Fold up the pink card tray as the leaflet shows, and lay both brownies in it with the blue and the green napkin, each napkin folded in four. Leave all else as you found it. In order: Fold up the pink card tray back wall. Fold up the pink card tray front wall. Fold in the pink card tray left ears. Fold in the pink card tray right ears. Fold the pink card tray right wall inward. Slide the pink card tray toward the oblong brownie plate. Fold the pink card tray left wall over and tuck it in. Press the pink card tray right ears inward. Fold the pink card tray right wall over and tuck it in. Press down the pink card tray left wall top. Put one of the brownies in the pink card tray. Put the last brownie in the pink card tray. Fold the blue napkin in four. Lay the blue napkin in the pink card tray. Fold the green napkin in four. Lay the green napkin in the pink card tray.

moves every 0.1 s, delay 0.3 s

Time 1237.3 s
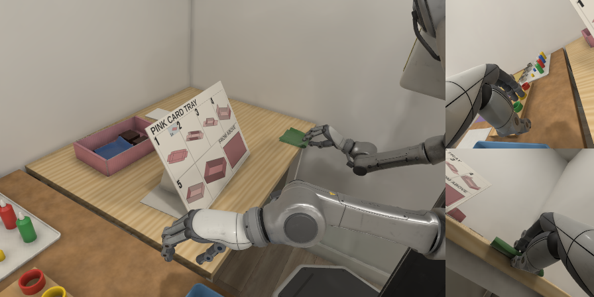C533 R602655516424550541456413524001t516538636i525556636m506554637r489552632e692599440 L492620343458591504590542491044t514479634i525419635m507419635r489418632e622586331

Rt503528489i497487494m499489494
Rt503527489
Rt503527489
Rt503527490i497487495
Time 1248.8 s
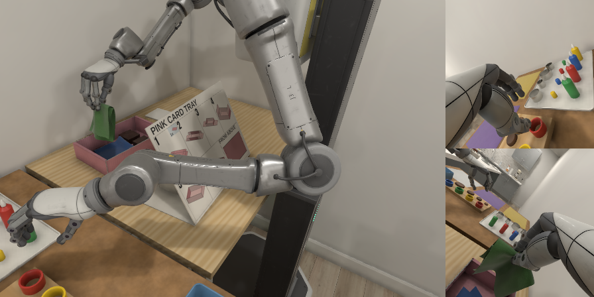C533 R411604462484595473453469417000t517542635i526555636m507555637r489551632e482526556 L422621350458591494590542514044t514479634i525419635m507419635r489418632e552586372

Rt503525490
Rt503525490
Rt503525490
Rt503525490
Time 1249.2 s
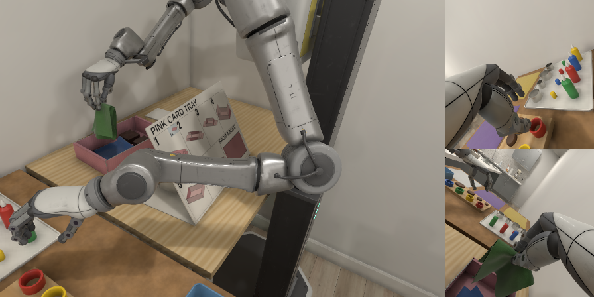C533 R411604463485595473453469417000t517542635i526555636m507555637r489551632e482526556 L422620350458591494590542514044t514479634i525419635m507419635r489418632e552585372

Rt503525490
Rt503525490
Rt503525490
Rt503525490
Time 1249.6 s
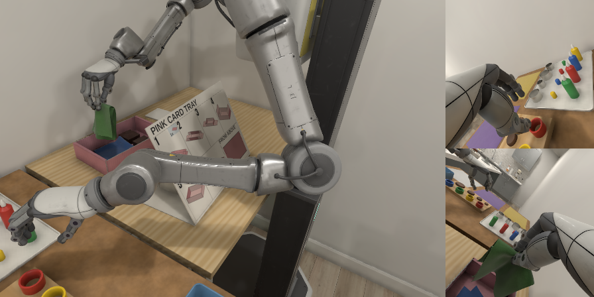C533 R411604463485595473453469417000t517542635i526555636m507555637r489551632e482526556 L422620350458591494590542514044t514479634i525419635m507419635r489418632e552585372

Rt503525490
Rt503525490
Rt503525490
Rt503525490
R498499498t503525490
R490500491t503525490
R484500485499500501500t503525490
R481500483t503525490
